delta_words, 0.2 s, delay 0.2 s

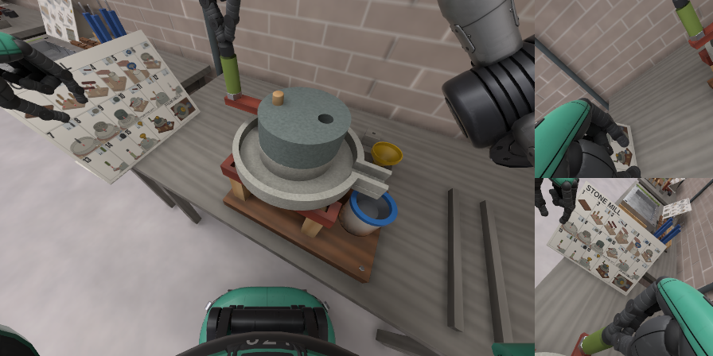R -64 96 342, -1 100 1, -84 -1 54, 0, tips 15 41 124, 24 50 125, 6 49 125, -10 41 59, -21 40 54. L -330 175 267, 11 97 23, -41 26 -88, 13, tips 15 -27 124, 15 -68 125, 7 -43 74, -10 -40 66, -22 -39 59. Base. Head 0 42. Camera 471, 0 82 57, 100 0 0

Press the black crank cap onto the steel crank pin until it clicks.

R right 2 down 15 away 1 tipnear 1 tipright 1t500504499i500499500m500499500r499500501l500500501 L away 1 tipaway 0 open 1t500500500i500500500m500500500r500500500l500500499 B500500500 E501500
